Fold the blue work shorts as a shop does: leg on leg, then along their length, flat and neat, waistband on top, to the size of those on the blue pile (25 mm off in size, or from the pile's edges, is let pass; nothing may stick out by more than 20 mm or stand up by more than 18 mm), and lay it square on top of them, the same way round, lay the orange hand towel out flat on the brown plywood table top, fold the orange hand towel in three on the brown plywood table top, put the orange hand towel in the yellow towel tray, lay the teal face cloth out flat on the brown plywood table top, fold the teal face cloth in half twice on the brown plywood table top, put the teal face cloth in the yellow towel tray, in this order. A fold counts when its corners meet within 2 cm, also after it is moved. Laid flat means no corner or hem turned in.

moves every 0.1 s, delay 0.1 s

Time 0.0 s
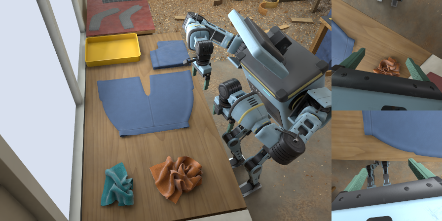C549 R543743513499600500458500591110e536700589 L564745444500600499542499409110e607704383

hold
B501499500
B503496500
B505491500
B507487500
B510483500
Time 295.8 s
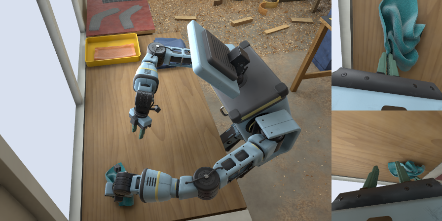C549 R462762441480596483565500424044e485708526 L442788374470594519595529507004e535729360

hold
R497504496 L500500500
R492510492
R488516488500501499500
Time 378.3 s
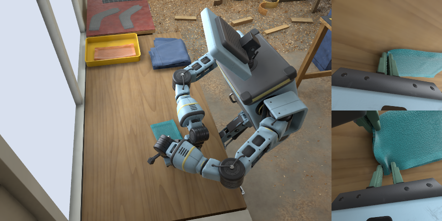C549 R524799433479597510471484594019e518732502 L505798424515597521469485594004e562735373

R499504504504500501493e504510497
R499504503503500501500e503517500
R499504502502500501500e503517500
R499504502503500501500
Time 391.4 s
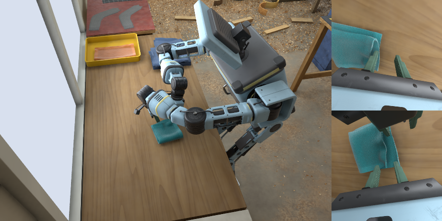C549 R507789488486595473467521592037e497745578 L486794491523597508466500594043e532733438

hold
R500501500 L500502500
R500504500 L500504500
R500507500 L500506500
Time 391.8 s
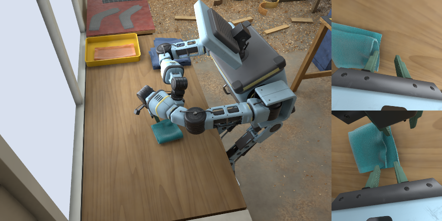C549 R507789488486595473467521592037e497745578 L486794491523597508466501594043e532733438

R500508500 L500507500
R500508500 L500507500
R500508500 L500507500501500501500
R500506500 L500506500
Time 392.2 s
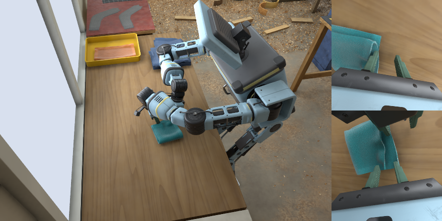C549 R507793488486595473467521592037e498746578 L486797491523597508466500594043e532735438

R500505500 L501505499
hold
L500502500
hold
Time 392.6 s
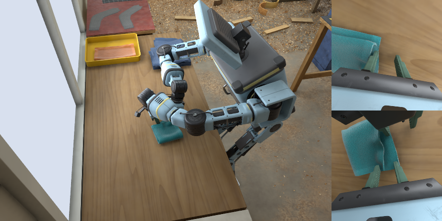C549 R507794488485595473467521592037e498748578 L486798491522597509466499594043e532736437

hold
R501501499499501499494 L500501500
R502501497499501499489
R501501497498500499500
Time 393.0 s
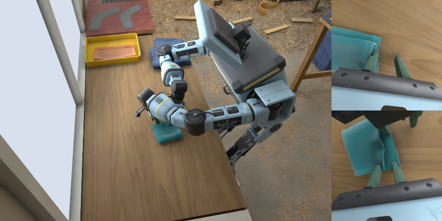C549 R507795488486595473468522592026e498748578 L486798491522597508466500594043e532736438

R501500497497500499495
R501500497497500499500
R501500497498500499494
R501500497498500499500
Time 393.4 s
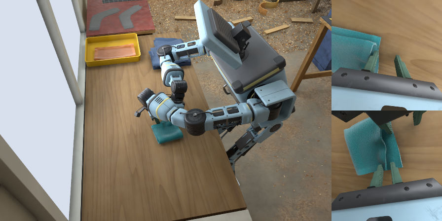C549 R508795487487594469468526591015e499749579 L486798491522597508466500594043e532736438

R501499497497500499496
R501499497497500499500
R501500497498500499497
R501500498498500499500
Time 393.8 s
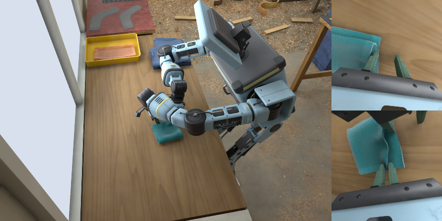C549 R508794485489593466469529590006e499750579 L486798491522597508466500594043e532736438

R501500498497500499495
R500500498497500499500
R500500499498500500500
R500500500499500500500
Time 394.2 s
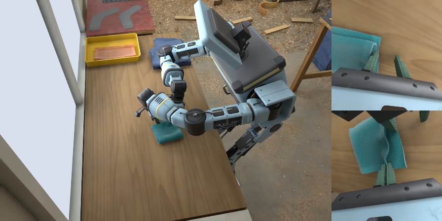C549 R509794485490592462469533589003e500751581 L486798491522597508466500594043e532736438

hold
hold
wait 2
R499500501499500500500
R499499502498500499500
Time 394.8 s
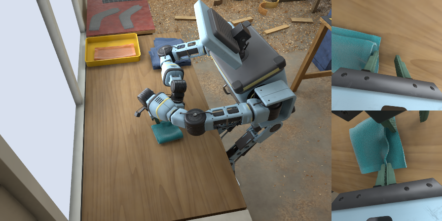C549 R509795485490592462469534589003e500751581 L486798491522597508466500594043e532736438

R499499502497500499500
R499499503496500499500
R498499503496499499500
R498500504496499499500
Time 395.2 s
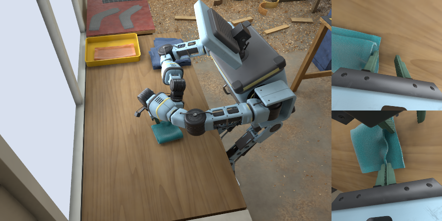C549 R508794486491590457469538587003e501751584 L486798491522597508466500594043e532736438

R498500504496500499500
R498500504496500498500
R499500503496500498500
R499501503497500499500
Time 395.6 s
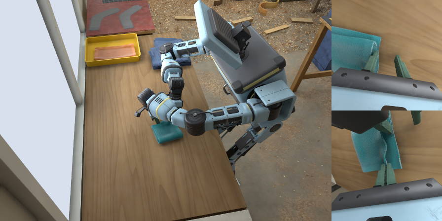C549 R507794488493588452470544585003e502752589 L486798491522597508466500594043e532736438

R499501503497500499500
hold
hold
R500500500
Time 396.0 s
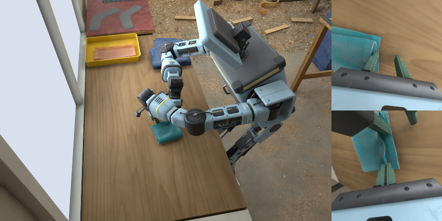C549 R507794489494586449470547583003e503753593 L486798491522597508466500594043e532736438

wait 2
R499500501499500500500
hold
R500500501498500499500
R500500502497500499500
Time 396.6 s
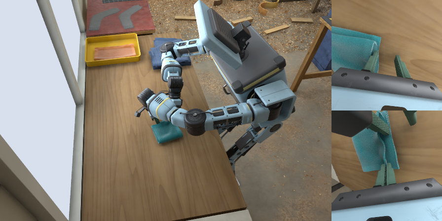C549 R507794489494586449470548583003e504753594 L486798491522597508466500594043e532736438

R499500502
R499500502498500499500
R500500501498500499500
R500500501
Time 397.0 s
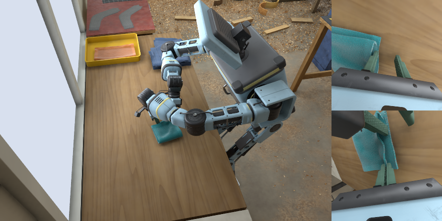C549 R507794490496584446471551581003e505754596 L486798491522597508466500594043e532736438

R500500501499500500500
hold
hold
hold
R499500501504500501510
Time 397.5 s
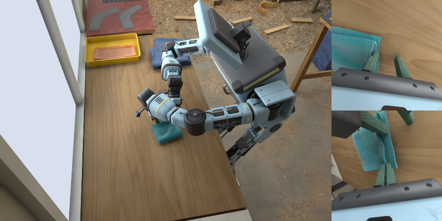C549 R507794490496583445471552580003e505754597 L486798491522597508466500594043e532736438

R498500502508500502511
R498500502511500504500
R499500503513500505509
R498500504514500505500
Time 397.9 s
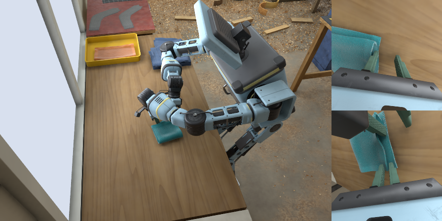C549 R506794491493588454469542585014e503752593 L486798491522597508466500594043e532736438

R498500505515500505507
R498500507515500505500
R497500508515500505506
R497500508513500505500
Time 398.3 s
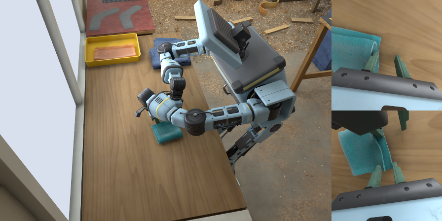C549 R506794493486595474467520592030e499747583 L486798491522597508466500594043e532736438

R498500507511500504500
R498501506508500503500
R498502505506500502500
R499504503
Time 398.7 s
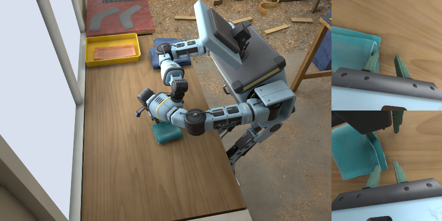C549 R505794496480597490467503594036e497744576 L486798491522597508466500594043e532736438

R500505500501500500503
R501504500
R501503500
R500502500
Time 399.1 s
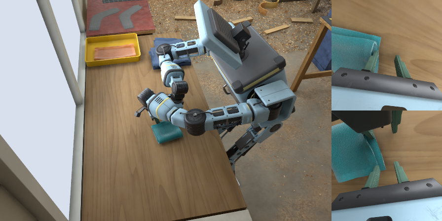C549 R504796497479598493467500594039e497744575 L486798491522597508466500594043e532736438

hold
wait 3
R500501500
R499502500
R499504499
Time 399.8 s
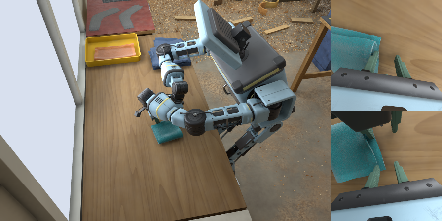C549 R504796497479598493467500594039e497745576 L486798491522597508466500594043e532736438

R499504499
R499504500
R499503500
R499503500
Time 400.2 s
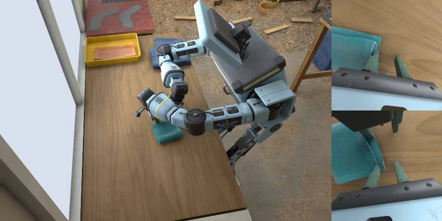C549 R504797497479598493467500594039e497745576 L486798491522597508466500594043e532736438

hold
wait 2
R499499501 L500499500
R500495501 L500496500500501499500
R500490501 L499492501
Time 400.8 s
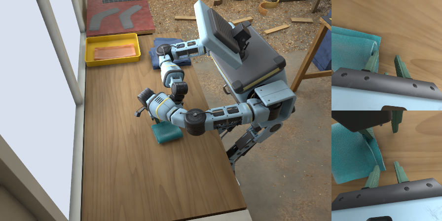C549 R504797497479598492467500594039e497745576 L486798491522597508466500594043e532736437

R500486500500500501503 L499488502
R501484500 L499485501
R502484500 L499484501
R501488500 L499486500
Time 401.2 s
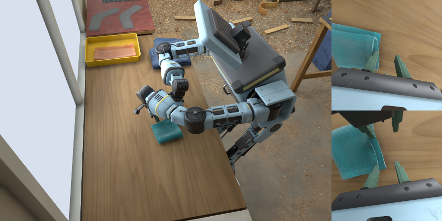C549 R504791497478597492467500594042e497742576 L485793491523597508467500594043e532733438

R501492499 L499490500
L499495500
R500498500
hold
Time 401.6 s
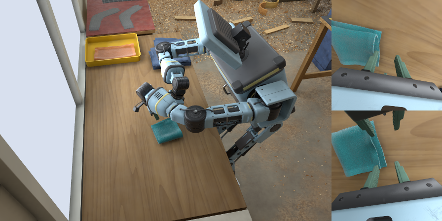C549 R505788497478597492467500594042e496740575 L485789492523597508467500594043e532731438

hold
R501501500498500499497 L500500500
R501503499495500498500
R501504499492500497496
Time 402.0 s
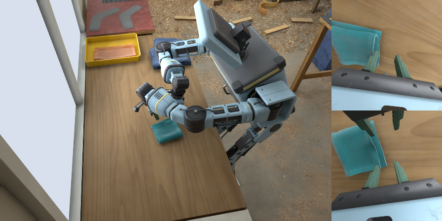C549 R505788497479597490467502594039e496741576 L485789491523597508467500594043e531731438

R502505499490500496491
R502506498490500496500
R502507498489500496495
R501508498489500496500
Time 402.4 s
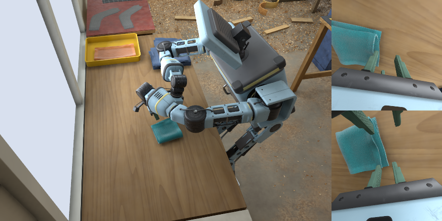C549 R506790496485596476467517593025e498744583 L485789492523597508467500594043e532731438

R501508499489500496497
R502509499490500496500
R501509499490500497500
R501508499492500498500
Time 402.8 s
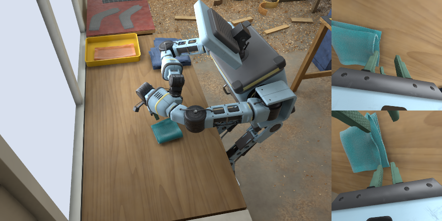C549 R506794495490592462468534589022e502750592 L485789492523597508467500594043e532731438

R501506500495500498500
R500504500497500499500
hold
R500500500
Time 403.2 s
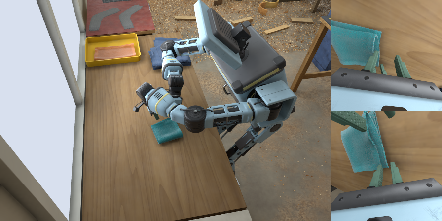C549 R506797495492589455469541586022e504752597 L485789492523597508467500594043e532731438

hold
R500500499500500500493
R501499498
R501499497501500499488
R501498497503500500500
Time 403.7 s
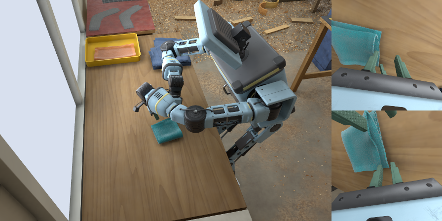C549 R507796495492589455469541586022e504753596 L485789492523597508467500594043e531731438

R501498497506500502486
R501499497509500504500
R501500498512500504495
R501499499513500504500
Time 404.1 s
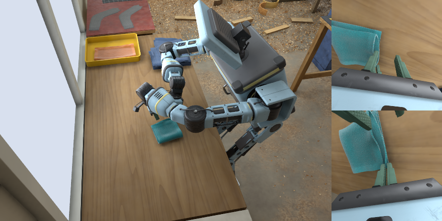C549 R507796494489593465468530590003e502751590 L485789492523597508467500594043e531731438

R500499499513500505500
R500500499512500505500
R500500500511500504500
R500500500507500502500
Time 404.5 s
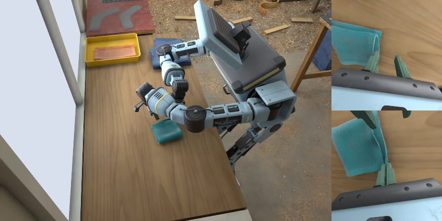C549 R507795493483597482467511594002e498748579 L485789492523597508467500594043e531731438

R500500500
hold
hold
hold
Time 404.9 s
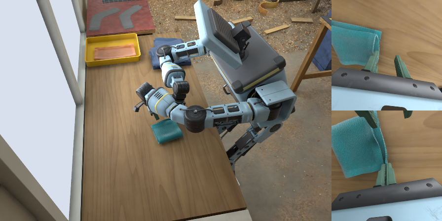C549 R507795493482597486467507594002e498747575 L485789492523597508467500594043e531731438

R499500502500500500510
R498501504500499501518
R498501505501499501500
R499500505502500501510
R499497504502500501500
